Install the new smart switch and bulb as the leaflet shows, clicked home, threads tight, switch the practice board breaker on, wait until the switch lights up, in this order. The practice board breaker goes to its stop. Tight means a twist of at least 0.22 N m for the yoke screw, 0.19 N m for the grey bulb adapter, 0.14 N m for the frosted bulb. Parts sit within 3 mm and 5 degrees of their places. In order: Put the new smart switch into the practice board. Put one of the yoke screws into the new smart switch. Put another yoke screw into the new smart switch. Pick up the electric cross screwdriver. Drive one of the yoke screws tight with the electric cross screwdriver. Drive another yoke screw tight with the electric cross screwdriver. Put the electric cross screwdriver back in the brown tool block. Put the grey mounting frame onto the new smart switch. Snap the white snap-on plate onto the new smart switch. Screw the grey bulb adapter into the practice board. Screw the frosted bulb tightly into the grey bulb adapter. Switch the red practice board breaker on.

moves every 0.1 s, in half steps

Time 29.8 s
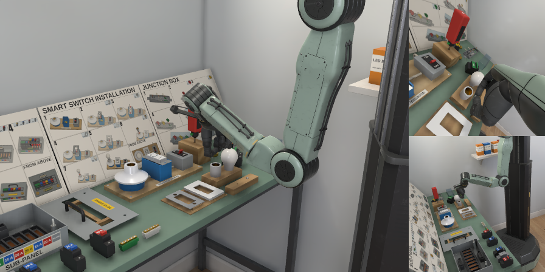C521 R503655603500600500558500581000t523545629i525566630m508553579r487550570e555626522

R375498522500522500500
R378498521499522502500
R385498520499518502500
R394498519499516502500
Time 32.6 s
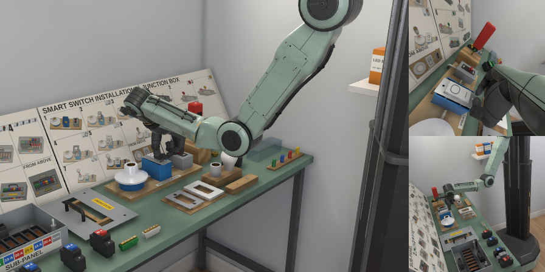C521 R469659610500600500574500568001t522541629i524570630m508553583r487549573e521613541

R561452500500490500500r500499505
R594476499500486500500m500500503r500499505
R615494497498484499500m500500505
R620498500498482499500r500500502
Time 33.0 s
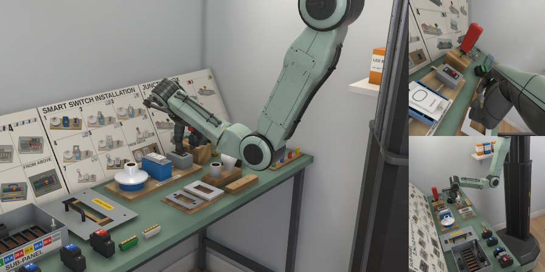C521 R489654609499600500566501575008t522537629i524576630m508553588r487548579e536620535

R622502500501482498500
R623502499501482498500m500500501
R623502499501482498500
R620502500503484499500
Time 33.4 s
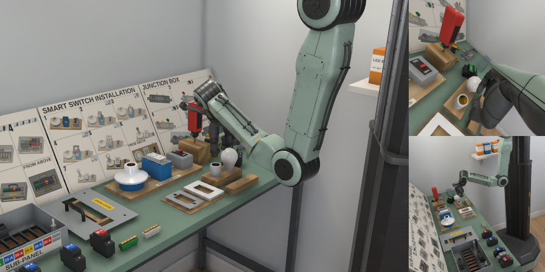C521 R516654609499600500554501584008t522537629i524576630m508553589r487548579e556626523

R612512498503484499500
R601526498501486498500
R572548499501490498500
R544564499501494498500
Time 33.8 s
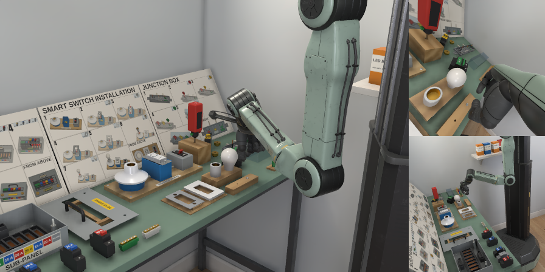C521 R535662609499600499546501589008t522537629i524576630m508553589r487548579e568627510

R522568501
R506560501
R500536500503500499500
hold
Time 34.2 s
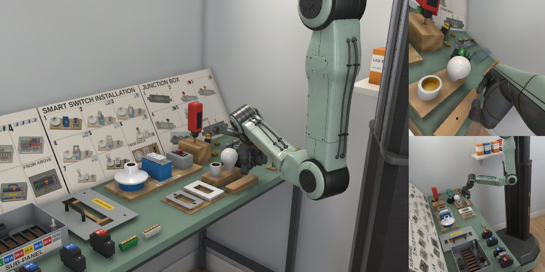C521 R537672609500600500545500589008t522537629i524576630m508553589r487548579e570626506

R500502500
hold
R500502500
R500514500
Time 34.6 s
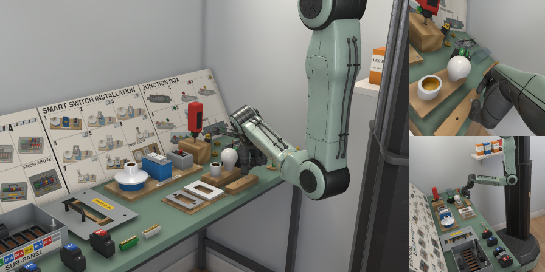C521 R537673609500600500545500589008t522537629i524576630m508553589r487548579e570626506

R500528500
R500534500
R497530501
R500520500
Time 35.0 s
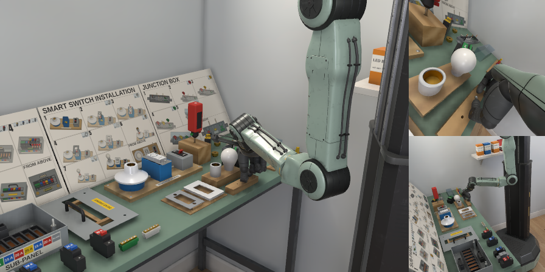C521 R537679609500600500546500589008t522537629i524575630m508553589r487548579e570626505

hold
R501504498
Ri499501501
Ri499500501
Rt500504500i500496501
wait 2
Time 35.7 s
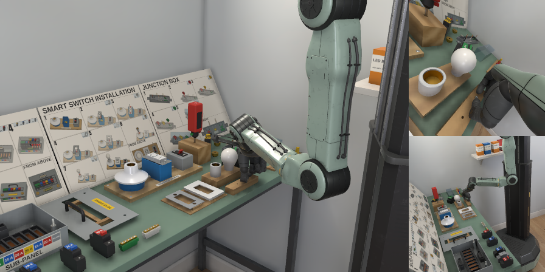C521 R537679609499600501546500589004t522540628i524573630m508553589r487548579e570626505

Rt500503500i500496501
Ri500496501
hold
Rt500503500i500496501
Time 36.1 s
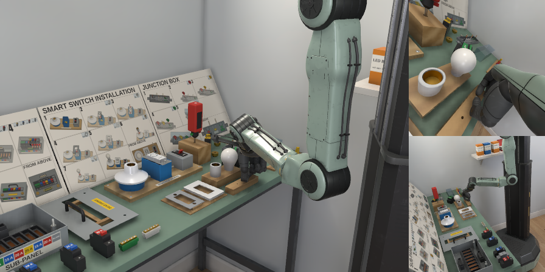C521 R537679609499600501546499589000t522542628i524568630m508553589r487548579e570626505

Rt500504500i500496501
Ri500496501
Rt500500499i500500501
Rt501502498i501498498m500500499r500500499
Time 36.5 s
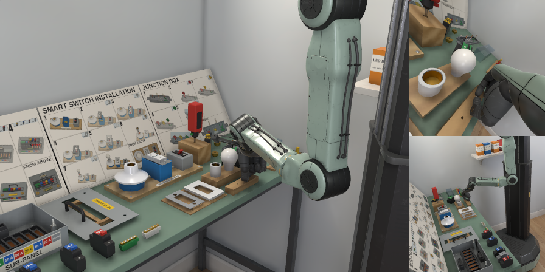C521 R537679609499600501546499589000t522544629i525566631m508553589r487548579e570626505

Rt501503498i501497498m500500496r500500496
hold
Rm500500496r500500496
Rm500500496r500500497
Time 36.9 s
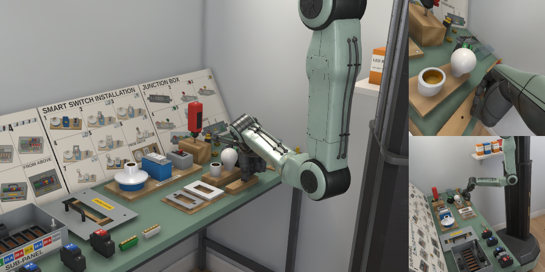C521 R537679609499600501546500589000t522544628i525566630m508553585r487548575e570626505

Rm500500496r500500497
Rm500500496r500500497
R499498497
R501490498m500500497r500501497
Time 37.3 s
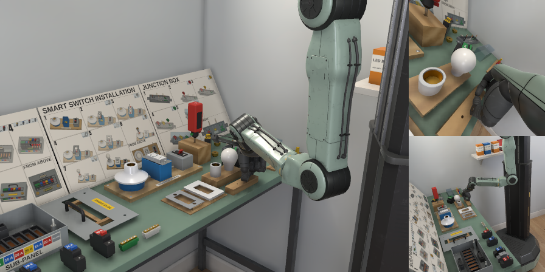C521 R537679609500600500546500589000t522544628i525566630m508553580r487548572e570626505

R500482500
R500476500
R500456500m500501499r500502499
R497434501
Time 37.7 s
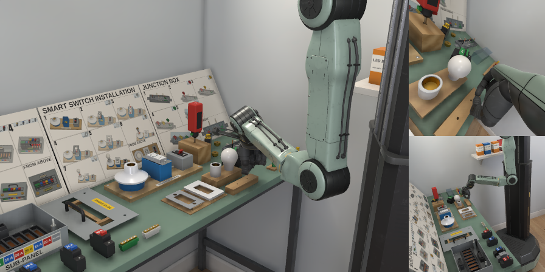C521 R537671609500600501546500589000t522544628i525566630m508553578r487550569e570626505

R485422504
R467422505498504499500
R434440511498508499500
R406462516498512499500
